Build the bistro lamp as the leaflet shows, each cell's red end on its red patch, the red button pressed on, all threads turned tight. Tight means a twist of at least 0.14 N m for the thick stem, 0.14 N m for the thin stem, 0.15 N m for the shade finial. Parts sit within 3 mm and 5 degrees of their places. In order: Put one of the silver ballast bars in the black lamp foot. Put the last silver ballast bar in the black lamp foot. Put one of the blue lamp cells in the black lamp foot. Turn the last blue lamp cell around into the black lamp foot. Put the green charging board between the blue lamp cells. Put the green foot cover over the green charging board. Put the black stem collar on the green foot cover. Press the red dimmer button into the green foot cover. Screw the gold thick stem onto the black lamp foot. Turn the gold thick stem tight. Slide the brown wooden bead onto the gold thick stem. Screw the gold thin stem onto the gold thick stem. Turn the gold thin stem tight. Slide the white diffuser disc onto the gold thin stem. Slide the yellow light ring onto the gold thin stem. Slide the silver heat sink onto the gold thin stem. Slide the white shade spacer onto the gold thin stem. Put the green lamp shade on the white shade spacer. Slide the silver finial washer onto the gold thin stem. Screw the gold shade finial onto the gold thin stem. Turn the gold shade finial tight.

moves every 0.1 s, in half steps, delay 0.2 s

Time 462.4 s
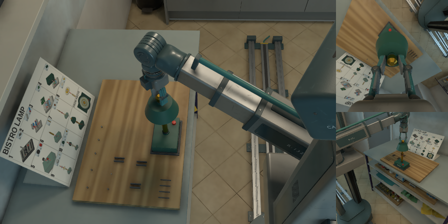C558 R475723403500600500570500429033e496673391

R500500500500348500500
R500500500500348500500
R500500500500346500500
R500500500500346500500
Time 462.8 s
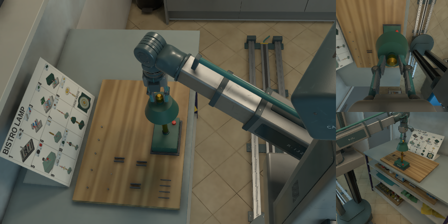C558 R475723403500600500600500504033e496673391

R500500500500348500500
R500500500500348500500
R500500500500348500500
R500500500500348500500
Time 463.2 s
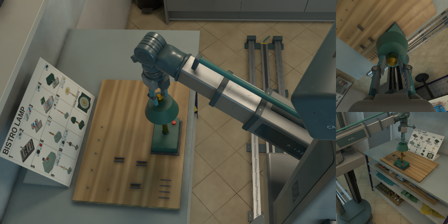C558 R475723403500600500564500576033e496673391

R500500500500348500500
R500500500500348500500
R500500500500346500500
R500500500500346500500
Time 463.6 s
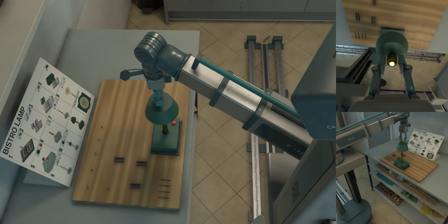C558 R475723403500600500487500599033e496673391

R500500500500346500500
R500500500500348500500
R500500500500348500500
R500500500500348500500
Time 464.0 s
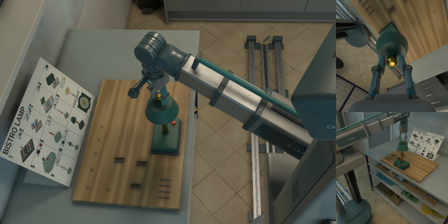C558 R475723403500600500418500557033e496673392

R500500500500348500500
R500500500500348500500
R500500500500354500481
R500500500500388500500
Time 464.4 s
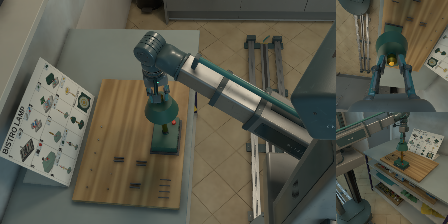C558 R475723403500600500402500478033e496673392

R500500500500430500500
R500500500500466500500
hold
hold
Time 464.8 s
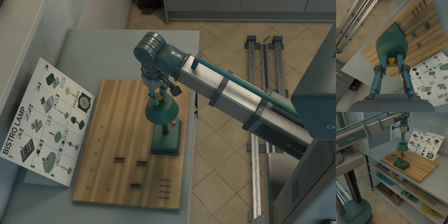C558 R475723403500600500431500428025e496673391

hold
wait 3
R500500500500544500500
R500500500500588500500
R500500500500624500500
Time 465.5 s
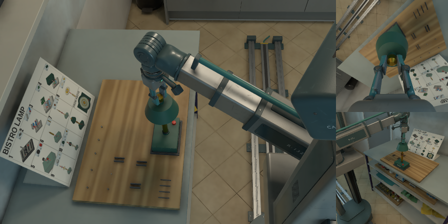C558 R475723403500600500433500426025e496673391

R500500500500638500500
R500500500500642500500
R500500500500644500500
R500500500500644500500
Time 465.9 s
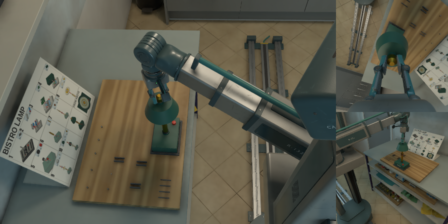C558 R475723403500600500404500471025e496673392

R500500500500640500500
R500500500500616500500
R500500500500588500500
R500500500500564500500
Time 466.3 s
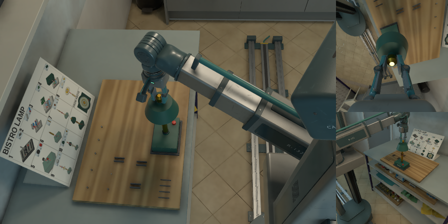C558 R475724403500600500411500546025e496673392

R500500500500554500500
R500500500500550500500
R500500500500552500500
R500500500500576500500
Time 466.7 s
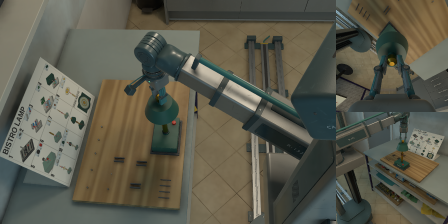C558 R475724403500600500439500579025e496673392

R500500500500604500500
R500500500500628500500
R500500500500638500500
R500500500500642500500
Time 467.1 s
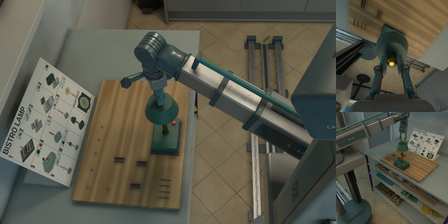C558 R475724403500600500473500596025e496673392

R500500500500644500500
R500500500500644500500
R500500500500646500500
R500500500500646500500
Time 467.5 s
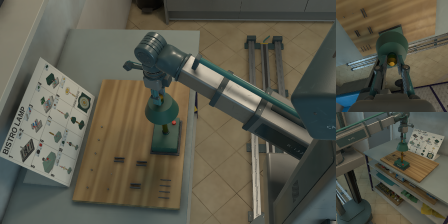C558 R475724403500600500547500588025e496673391

R500500500500638500510
R500500500500602500509
R500500500500562500500
hold
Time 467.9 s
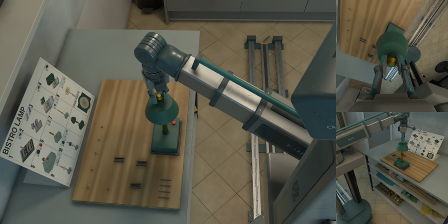C558 R475724403500600500596500529025e496673391

R500500500500512500500
R500500500500506500500
R500500500500506500500
hold
